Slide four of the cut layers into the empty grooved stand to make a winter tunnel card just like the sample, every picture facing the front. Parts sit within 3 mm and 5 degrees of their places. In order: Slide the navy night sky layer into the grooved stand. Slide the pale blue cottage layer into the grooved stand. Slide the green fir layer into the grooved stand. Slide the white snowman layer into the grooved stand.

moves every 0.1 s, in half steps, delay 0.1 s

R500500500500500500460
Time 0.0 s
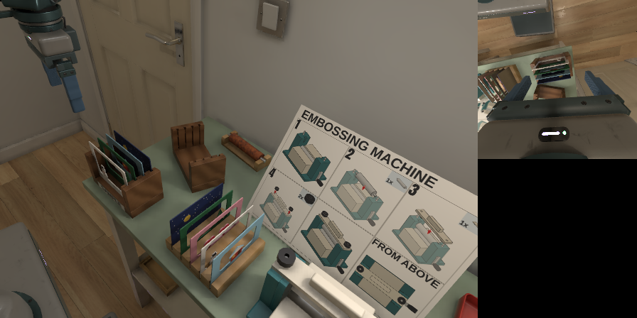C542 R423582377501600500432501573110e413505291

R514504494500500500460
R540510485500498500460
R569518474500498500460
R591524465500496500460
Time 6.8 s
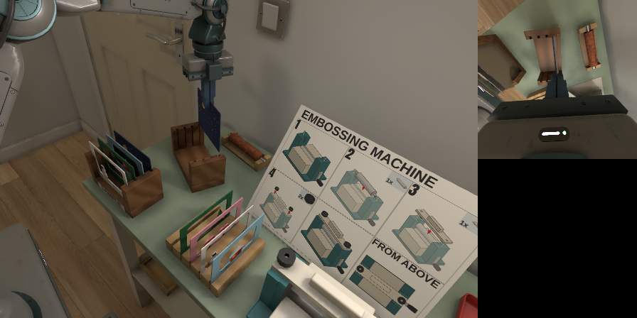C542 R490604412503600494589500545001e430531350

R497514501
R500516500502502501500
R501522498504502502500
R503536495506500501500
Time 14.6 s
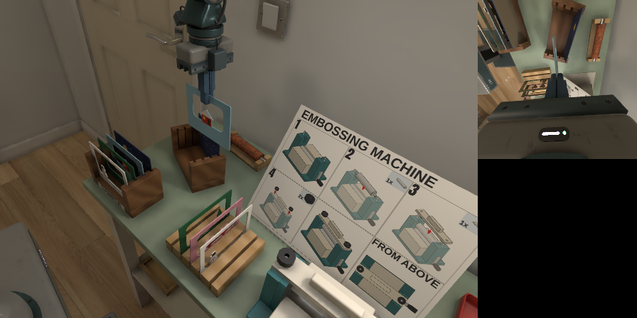C542 R490588395504600495574500567001e430517330

R472540581498546499500
R481548551500526500500
R492546523
R498538504
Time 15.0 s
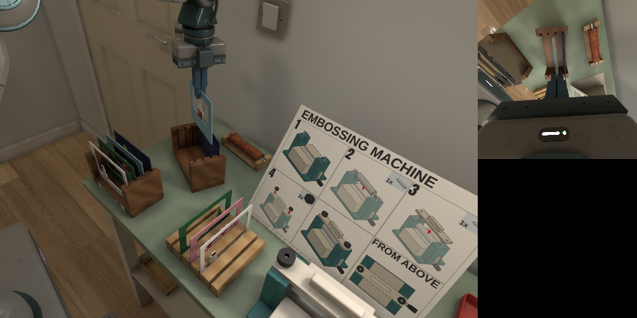C542 R485596409503600493590500544001e430525343

R500532500
R500520500
hold
hold
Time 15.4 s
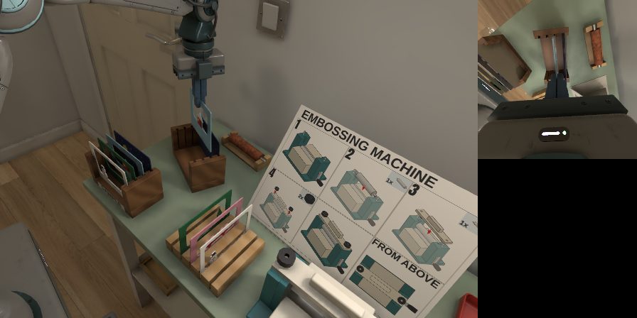C542 R485602409503600493590500544001e430526344

hold
hold
R502506501
R502512501
R501518503
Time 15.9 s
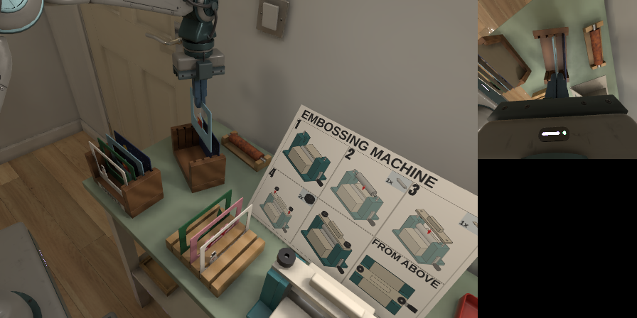C542 R485602409503600493590500544001e430526344

R499516502
R499516502
R498514504
R500516500
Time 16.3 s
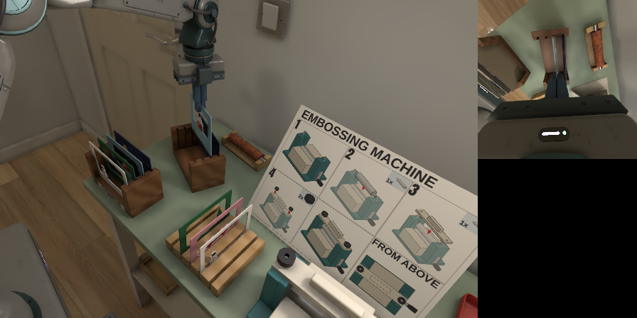C542 R485606410503600493590500544001e430527345

R501522498504500500500
R504536493508500502500
R505548491509500505500
R504556493507500504500
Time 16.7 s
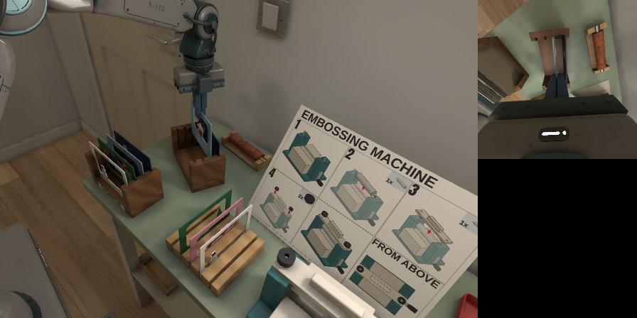C542 R485611409502600496590500544001e430527345

R502556496505500503500
R501548498
R503538499502500501500
R503524499
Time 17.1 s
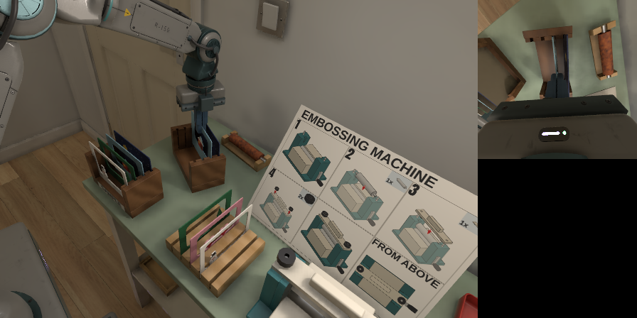C542 R485622408500600499589500545001e432528346

R500514500500500500511
hold
hold
R500500500
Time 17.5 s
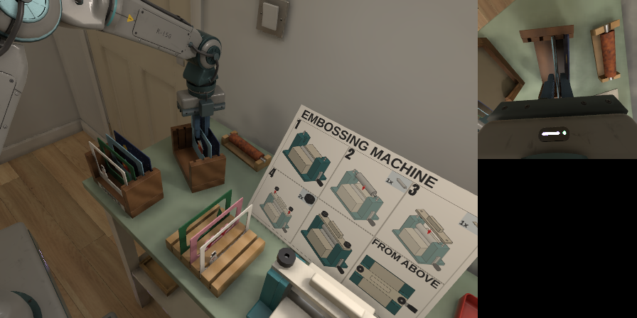C542 R485624408500600499589500545012e433529347

hold
hold
hold
R500478500
R501458498
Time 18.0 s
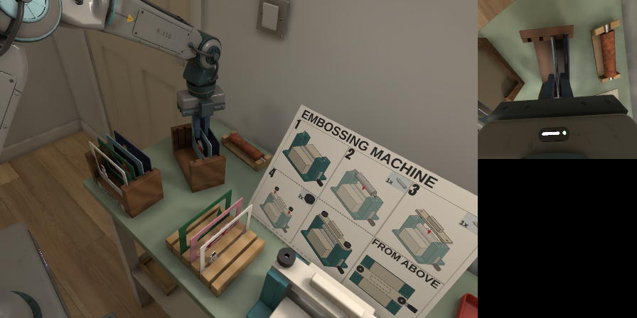C542 R485624408500600499589500545012e433529347

R503442486501496498500
R505444469500488500508
R509460441500464500500
R511480420500442500500
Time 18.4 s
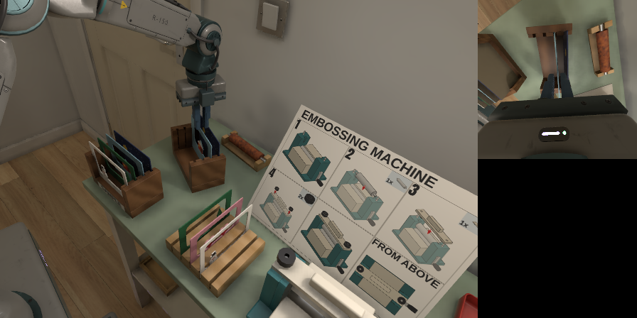C542 R486615406501600500588500548019e432525343

R513496412500428500500
R512498418500424500500
R511500424500422500500
R512500427500424500500
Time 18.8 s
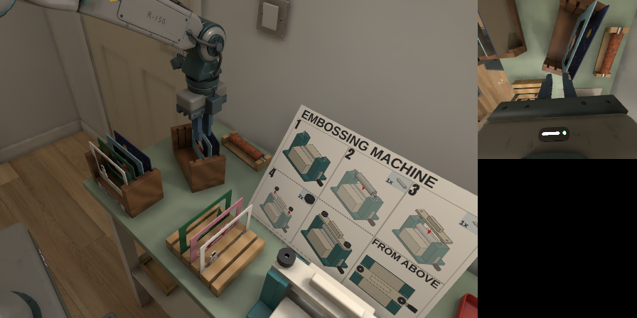C542 R488612390500600500558500581020e433518330

R511500429500424500500
R510500431500424500500
R510500431500422500500
R510500431498424499500
